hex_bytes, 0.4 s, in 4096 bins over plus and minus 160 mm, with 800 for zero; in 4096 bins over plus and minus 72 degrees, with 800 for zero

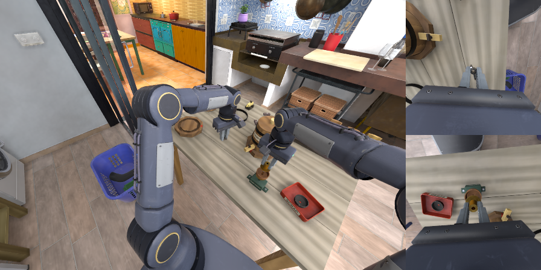R 257 494 338, 0 100 0, -67 0 74, 19. L 102 514 508, 0 100 0, -89 0 -46, 12. Base. Camera 657, 0 70 71, 100 0 0

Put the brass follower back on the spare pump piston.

7FD800827800800800FFF800800800800800800FFF800800800
